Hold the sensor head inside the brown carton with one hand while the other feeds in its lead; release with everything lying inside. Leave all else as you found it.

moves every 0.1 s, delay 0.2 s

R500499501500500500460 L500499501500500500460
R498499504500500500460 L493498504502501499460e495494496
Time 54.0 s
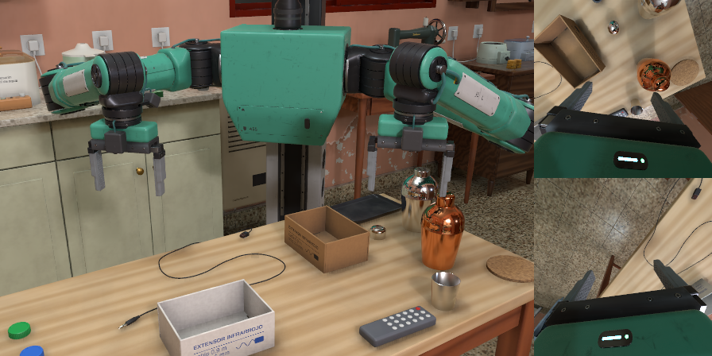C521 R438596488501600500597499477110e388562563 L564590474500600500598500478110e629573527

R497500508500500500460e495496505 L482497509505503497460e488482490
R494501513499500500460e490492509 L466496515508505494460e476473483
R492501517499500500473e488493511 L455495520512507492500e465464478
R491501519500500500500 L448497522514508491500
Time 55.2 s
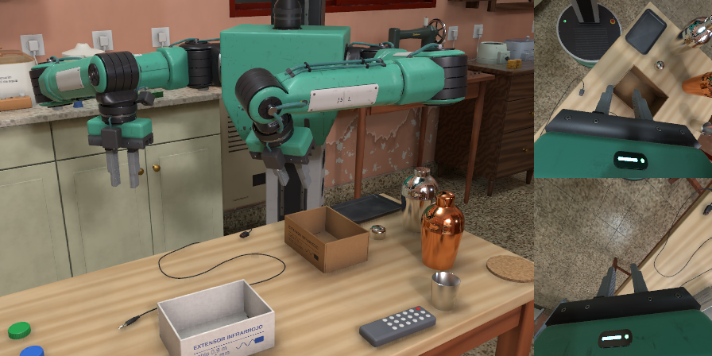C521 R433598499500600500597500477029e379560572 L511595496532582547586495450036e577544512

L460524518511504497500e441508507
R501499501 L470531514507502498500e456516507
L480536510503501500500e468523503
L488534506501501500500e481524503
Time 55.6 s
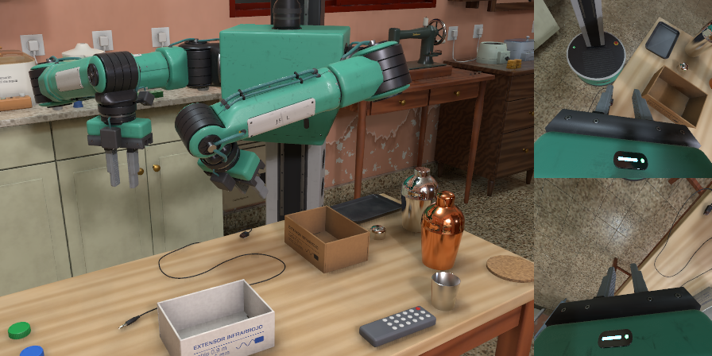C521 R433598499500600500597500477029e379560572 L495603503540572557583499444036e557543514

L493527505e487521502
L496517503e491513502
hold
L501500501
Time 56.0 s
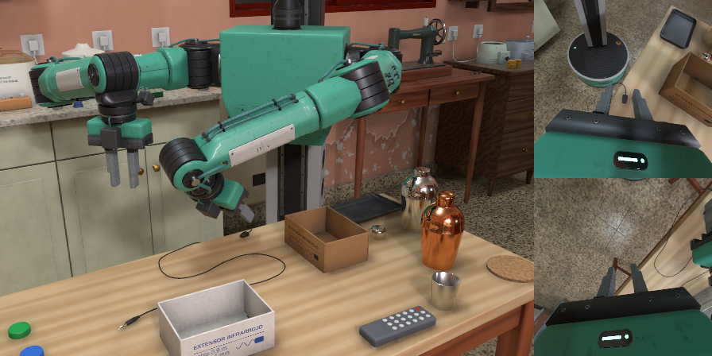C521 R433598499500600500597500477029e379560572 L490617505541570558582500443036e547552515

hold
L501499501
hold
hold
R502498502 L502498502
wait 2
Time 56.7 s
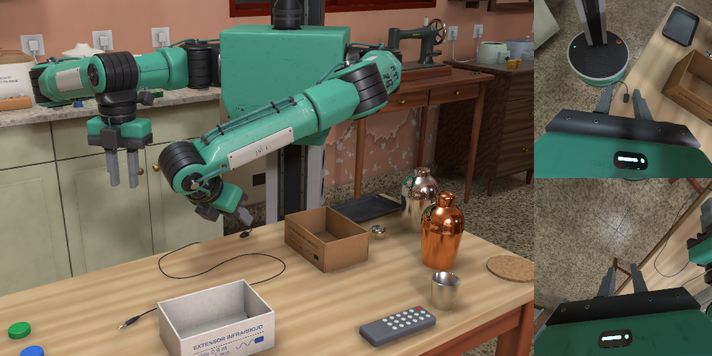C521 R433598499500600500597500477029e379560572 L489617505541571558582500443036e546552515

hold
L502500501
L503501501
L504503501500500501500
L504504501
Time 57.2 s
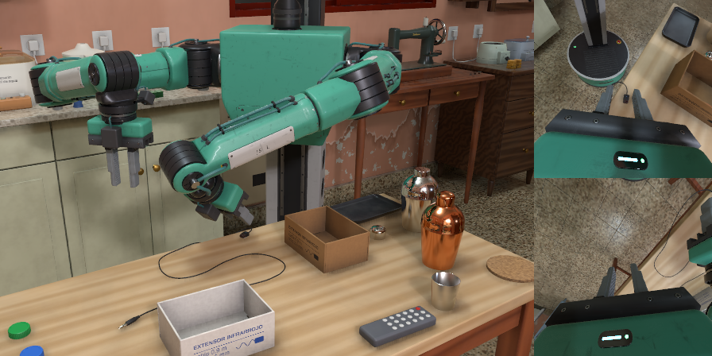C521 R434598500500600500597500477029e379560572 L490617505541571558582500443036e547552515

L504504500
L504504500
L504504500
L504504501
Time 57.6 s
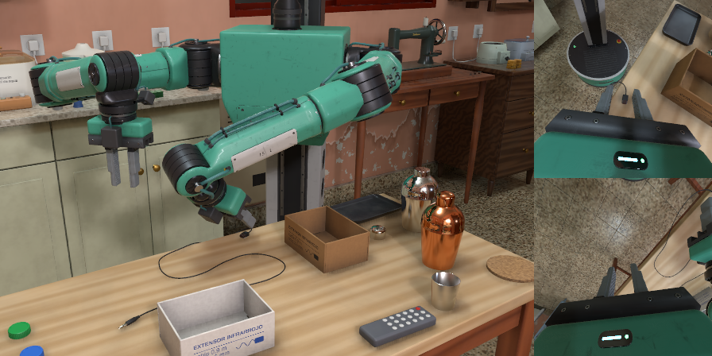C521 R434598500500600500597500477029e379560572 L491619505540571558582500443036e548553515

L502504501
L501505501
L501505501
L501504501
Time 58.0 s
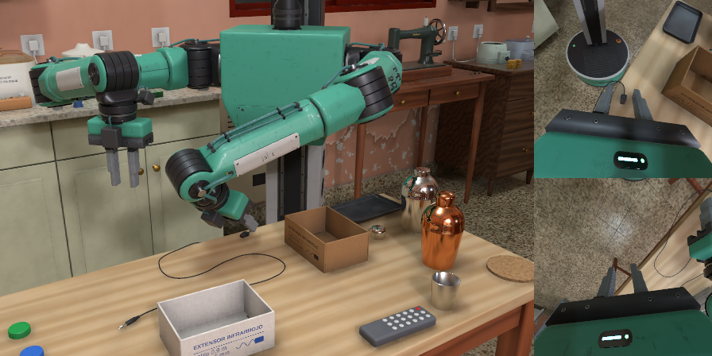C521 R434598500500600500597500477029e379560572 L492621505540571558582500443036e549554514

L501504501
L501504501
L501504501
L501504501
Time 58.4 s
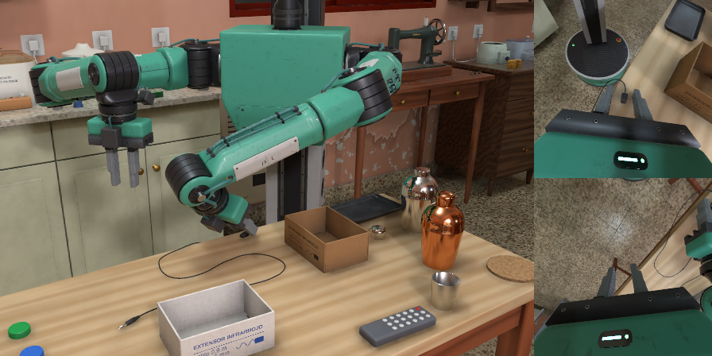C521 R433598500500600500597500477029e379560572 L492623505540571558582500443036e549556514

L501505501
L501499501
hold
hold
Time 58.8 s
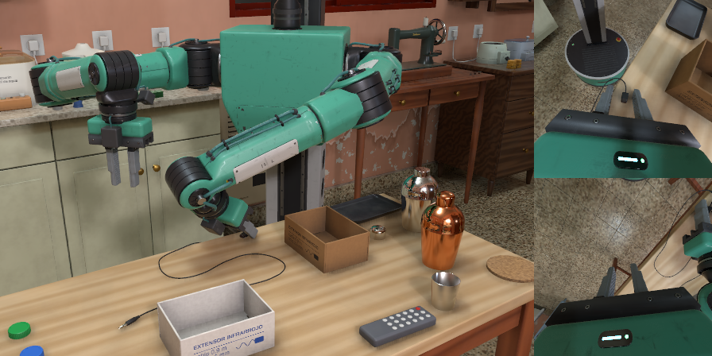C521 R434597500500600500597500477029e379560572 L492625505540571558582500443036e548557514

hold
hold
hold
L502499501500499500471
hold
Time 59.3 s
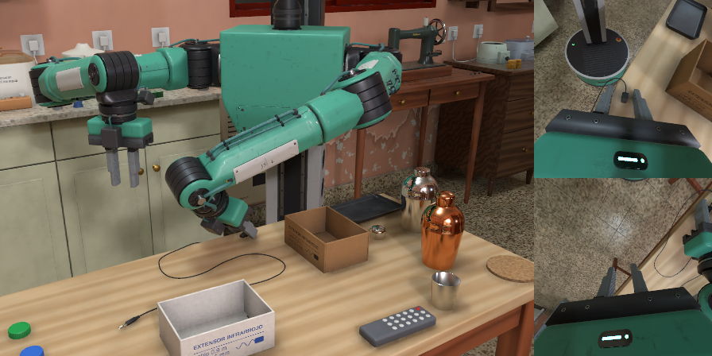C521 R434598500500600500597500477029e379560572 L492625505540571558582500443036e548557514

L501499501500500501500
hold
hold
hold
